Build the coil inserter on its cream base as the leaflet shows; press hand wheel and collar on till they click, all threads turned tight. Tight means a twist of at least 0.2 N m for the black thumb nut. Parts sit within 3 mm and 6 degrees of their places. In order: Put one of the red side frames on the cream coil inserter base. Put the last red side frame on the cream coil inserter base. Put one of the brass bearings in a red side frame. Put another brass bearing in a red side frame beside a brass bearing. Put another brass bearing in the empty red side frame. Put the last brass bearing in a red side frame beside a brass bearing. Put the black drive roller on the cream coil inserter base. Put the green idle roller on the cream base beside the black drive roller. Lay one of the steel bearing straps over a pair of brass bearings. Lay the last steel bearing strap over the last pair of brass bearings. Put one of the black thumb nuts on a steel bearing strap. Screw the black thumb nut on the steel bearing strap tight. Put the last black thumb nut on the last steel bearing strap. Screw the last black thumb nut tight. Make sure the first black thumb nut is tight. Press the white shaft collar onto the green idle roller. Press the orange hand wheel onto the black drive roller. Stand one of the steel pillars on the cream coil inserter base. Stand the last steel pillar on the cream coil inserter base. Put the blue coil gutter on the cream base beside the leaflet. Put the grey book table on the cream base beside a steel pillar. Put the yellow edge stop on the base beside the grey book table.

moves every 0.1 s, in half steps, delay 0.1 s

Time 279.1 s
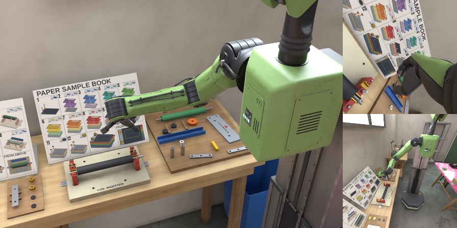C535 R463721541548584526458495591038t515520624i524573625m507574626r490540566e520676526

R568514618532514498500
R565518622529506500500
R562522624526502499500
R551526620520500499500
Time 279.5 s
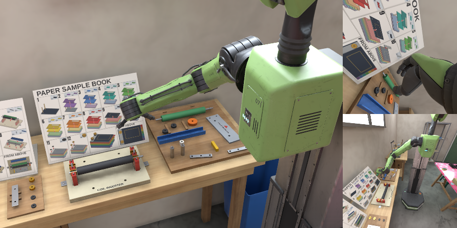C535 R477724567552576539466476591038t515520624i524573625m507574626r490540566e528668537

R542528611513498500500
R531528596507498501500
R522524578
R513518551501500502500
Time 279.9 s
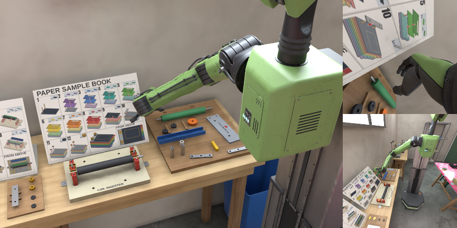C535 R485730589552572546466468589038t515520624i524573625m507574626r490540566e533663542

R506508522
hold
hold
hold
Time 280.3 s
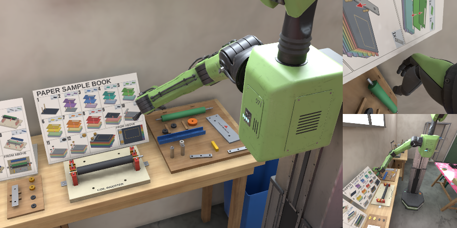C535 R487732594551573546466468589038t515520624i524573625m507574626r490540566e533663542

hold
B495500500
B483500500
B467500500
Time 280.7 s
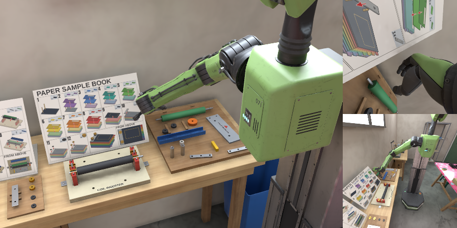C535 R487732594551572546466468588038t515520624i524573625m507574626r490540566e533663542

B455500500
B451500500
B456500500
B469500500
